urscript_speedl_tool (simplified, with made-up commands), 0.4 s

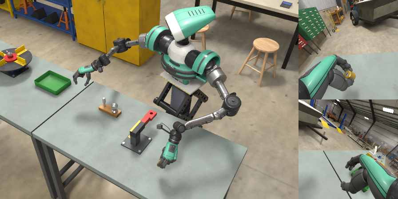R -412 1285 1593, -32 93 -18, -94 -33 -7, 44, tips 15 15 124, 24 73 125, 6 75 125, -10 40 66, -22 39 59. L 96 1385 1047, -34 94 4, 10 0 99, 18, tips 15 -29 124, 24 -61 125, 7 -63 125, -10 -43 56, -22 -42 51. Base. Camera 1482, 2 66 75, 100 -2 0

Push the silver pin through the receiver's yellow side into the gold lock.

right: speedl(in_tool([0.094, -0.215, -0.002, 0.35, -0.02, -0.49]), a=5)
right: rq_move(150)
right: set_thumb([-0.002, -0.023, 0.005])
right: set_index([0.002, 0.018, 0.005])
right: set_middle([0.000, 0.018, 0.007])
right: set_ring([0.000, -0.003, 0.001])
right: set_little([0.000, 0.000, 0.004])
left: speedl(in_tool([0.038, 0.089, -0.022, -0.11, 0.65, 0.19]), a=5)
left: rq_move(246)
left: set_thumb([0.000, 0.000, 0.000])
left: set_index([0.000, 0.000, 0.000])
left: set_middle([0.000, 0.000, 0.000])
left: set_ring([0.000, 0.000, 0.000])
left: set_little([0.000, 0.000, 0.000])
set_base([0.000, 0.000, 0.000])
